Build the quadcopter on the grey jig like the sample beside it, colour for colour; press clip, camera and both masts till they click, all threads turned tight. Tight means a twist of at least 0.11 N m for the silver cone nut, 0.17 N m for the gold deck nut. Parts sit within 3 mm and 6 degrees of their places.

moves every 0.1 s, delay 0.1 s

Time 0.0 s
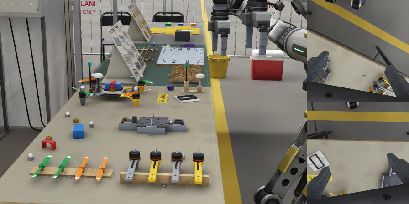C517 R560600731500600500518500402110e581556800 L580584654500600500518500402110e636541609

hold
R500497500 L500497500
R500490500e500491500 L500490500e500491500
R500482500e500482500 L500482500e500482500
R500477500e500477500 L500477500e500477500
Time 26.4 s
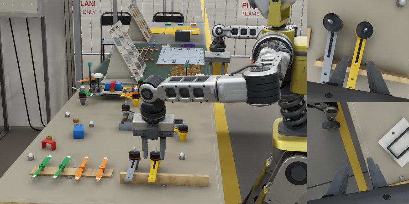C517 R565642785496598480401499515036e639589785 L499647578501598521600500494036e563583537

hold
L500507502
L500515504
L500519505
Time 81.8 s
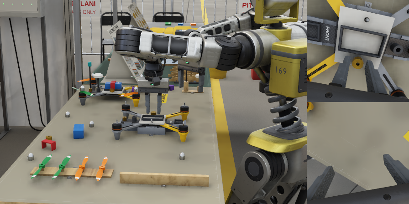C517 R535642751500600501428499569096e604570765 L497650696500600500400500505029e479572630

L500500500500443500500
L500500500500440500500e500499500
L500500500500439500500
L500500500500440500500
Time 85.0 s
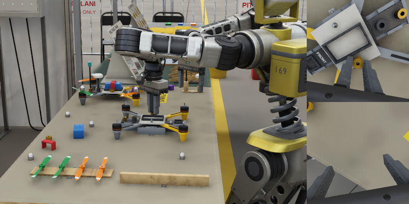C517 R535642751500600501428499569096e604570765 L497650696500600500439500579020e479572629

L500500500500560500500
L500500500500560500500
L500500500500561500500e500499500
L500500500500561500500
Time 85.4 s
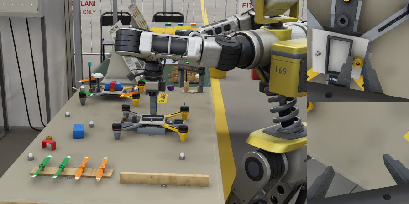C517 R535642751500600501428499569096e604570765 L497650696500600500521500598020e479573630

L500500500500561500500
L500500500500560500500e500498500
L500500500500560500500
L500500500500561500500
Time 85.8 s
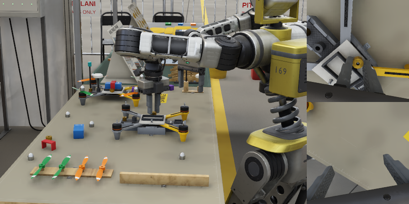C517 R535642751500600501428499569096e604570765 L497650696500600500594500535020e479572630

L500500500500561500500
L500500500500561500500e500498499
L500500500500561500500
L500500500500561500500
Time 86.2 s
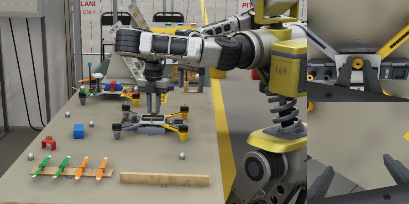C517 R535642751500600501428499569096e604570765 L497650696500600500586500449020e479572630

L500500500500561500500e500499500
L500500500500561500500
L500500500500562500500
L500500500500561500500e500499500
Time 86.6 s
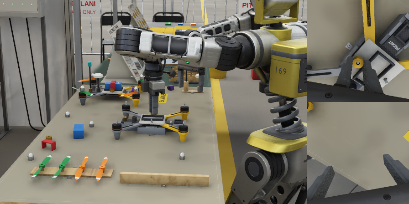C517 R535642751499600501428499569096e604570765 L497650696500600500525500403020e479572630

L500500500500562500500
L500500500500561500500
L500500500500558500500
L500500500500551500500e500499500
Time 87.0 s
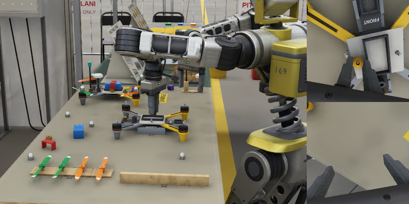C517 R535642751499600501428499569096e604570765 L497650696500600500434500425019e479573630

L500500500500533500500
hold
hold
hold
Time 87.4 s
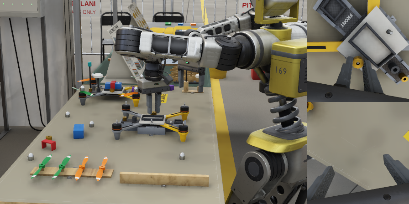C517 R535642751500600501428499569096e604570765 L497650696500600500411500455020e479572630

L500500500500525500500
L500500500500546500500
L500500500500536500500e500499500
hold
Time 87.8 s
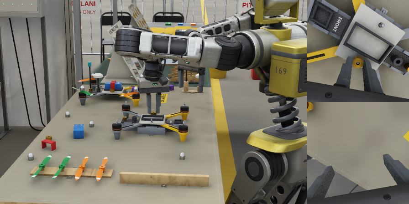C517 R535642751500600501428499569096e604570765 L497650696500600500400500494020e479572630

hold
hold
L500500500500500500515
hold
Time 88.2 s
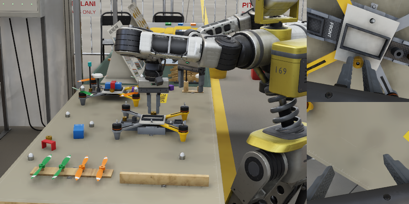C517 R535642751500600501428499569096e604570765 L497650696500600500400500499028e479572630

hold
hold
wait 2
L495491497500494500500
L489483495500486500500
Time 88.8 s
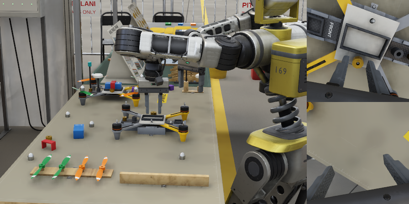C517 R535642751500600501428499569096e604570765 L496649695500600500400500495034e479572629

L479486491501474501500
L471495487501463502500
L466500485502456501500e504503477
L464501484503453501500
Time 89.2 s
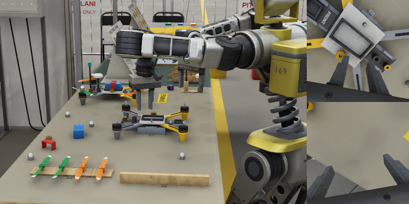C517 R535642751500600501428499569096e604570765 L485646690498600501415499448034e481573620

L464502484503452501500
L463502484503452501500
L463503484503452501500
L464503483503453500500
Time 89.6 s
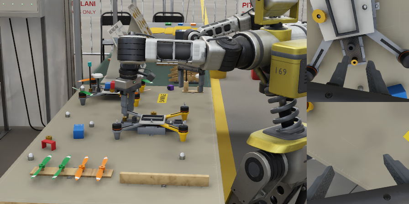C517 R535642751499600501428499569096e604570765 L469646683495600504470502405034e483576611

L464503483504453500500
L464502484505452500500e503502492
L464502484505452500500e503500492
L463502484505453500500
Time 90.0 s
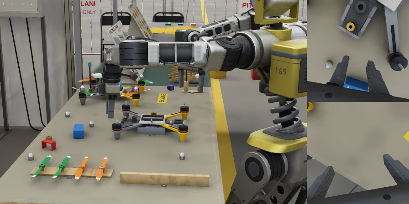C517 R535642751499600501428499569096e604570765 L456647677493600506531508405034e484577608

L463502484505453499500
L464502484506453499500
L464502484506453499500
L464502484507453499500
